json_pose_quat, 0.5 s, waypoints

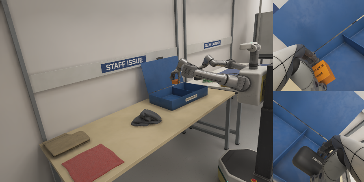R 624 -130 1043, 0 1 -100, 100 -9 0, 53, tips 13 16 134, 25 84 135, 6 85 135, -11 85 131. L 695 200 1064, 0 1 -100, -100 9 0, 45, tips 13 -18 134, 25 -78 136, 6 -79 136, -12 -79 132. Base. Camera -420 1672 1549, 74 -61 -29, -66 -75 -11
{"right": {"position": [0.624, -0.130, 1.043], "rotation": [0.003, -0.739, -0.674, -0.003], "gripper": 0.053, "thumb": [0.013, 0.016, 0.134], "index": [0.025, 0.084, 0.135], "middle": [0.006, 0.085, 0.135], "ring": [-0.011, 0.085, 0.131]}, "left": {"position": [0.695, 0.200, 1.064], "rotation": [0.002, -0.673, 0.739, 0.002], "gripper": 0.045, "thumb": [0.013, -0.018, 0.134], "index": [0.025, -0.078, 0.136], "middle": [0.006, -0.079, 0.136], "ring": [-0.012, -0.079, 0.132]}, "base": [0.000, 0.000, 0.000]}

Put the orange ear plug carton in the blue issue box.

{"right": {"position": [0.624, -0.128, 1.043], "rotation": [0.002, -0.739, -0.674, -0.001], "gripper": 0.038, "thumb": [0.011, 0.039, 0.130], "index": [0.024, 0.072, 0.133], "middle": [0.007, 0.077, 0.134], "ring": [-0.011, 0.081, 0.130]}, "left": {"position": [0.695, 0.202, 1.064], "rotation": [0.001, -0.673, 0.739, 0.000], "gripper": 0.030, "thumb": [0.014, -0.033, 0.131], "index": [0.025, -0.070, 0.134], "middle": [0.006, -0.074, 0.134], "ring": [-0.012, -0.076, 0.131]}, "base": [0.001, -0.018, 0.000]}
